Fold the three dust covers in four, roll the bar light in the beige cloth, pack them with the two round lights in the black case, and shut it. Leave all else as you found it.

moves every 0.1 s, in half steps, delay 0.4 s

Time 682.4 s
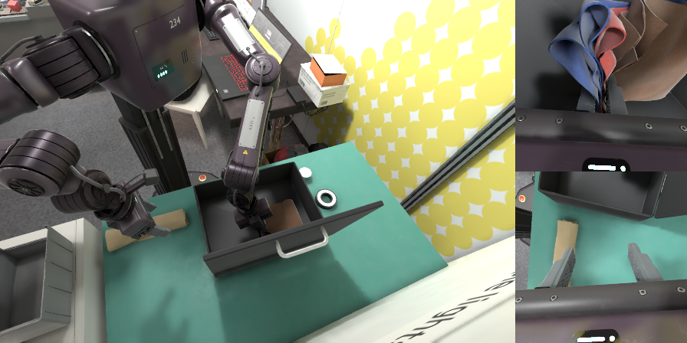C555 R449646316528594520559500419068e358586312 L516705335536593487590470531011e509605407

L496496503500500500500
L494496501498500502540
L488498498497500507540
L479498497497500508540
L473498496497500508540
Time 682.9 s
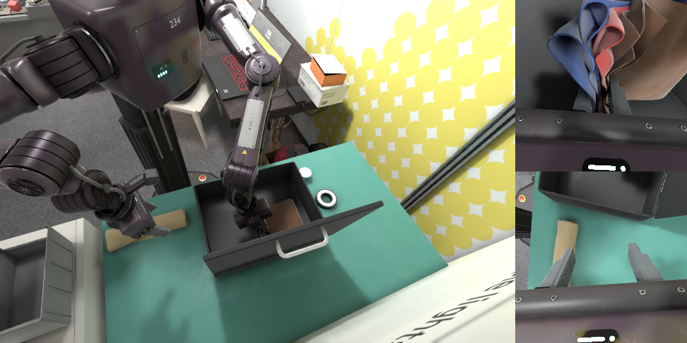C555 R449646315528594520559500419068e358586312 L516705335536592487590469530019e509604407

L469498494497500508540
L469498492495500511537
L471498492495500511529
L473498496497500508500
L473498494497500508507
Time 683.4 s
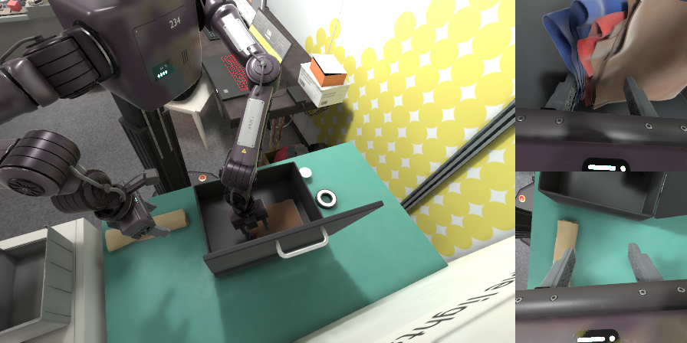C555 R449646316528594520559500419068e358586312 L511705333530594485592476531067e509605407

L473496494495500511500
L475494496495500511500
L475494496497500507500
L473494494499500504500
L475494496499500504500
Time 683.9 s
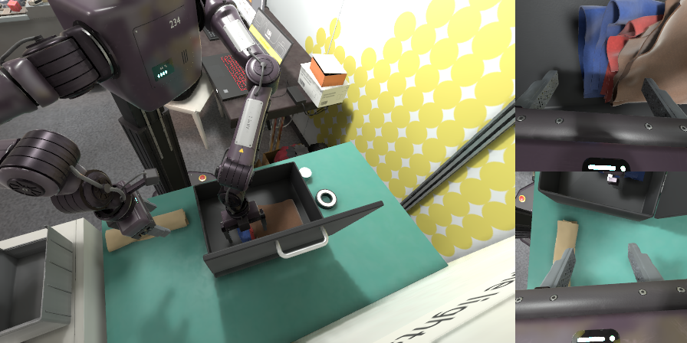C555 R449646315528594520559500419068e358586312 L503705330521596482594485532110e509605407

L481492497499500504500
L488488500499500504500
L494484501499502504500
L498476502499500504500
L498468502499500504500
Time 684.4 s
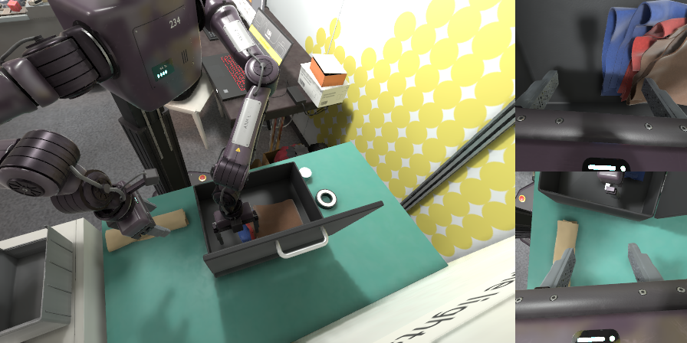C555 R449646315528594520559500419068e358586312 L496704328515597480594492532110e508606407

L496460503497500505500e514476502
L498454502497500507500
L499458504
L498466502501500504500
L498478502
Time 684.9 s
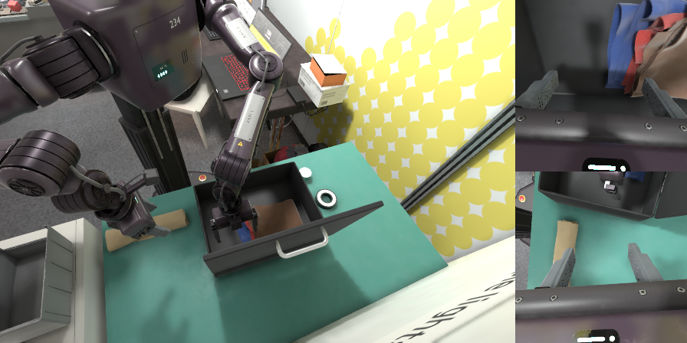C555 R449646316527594520559500419068e358586312 L495697328511597478595496531110e511604408

hold
hold
hold
hold
R497500505 L503488506498498500500
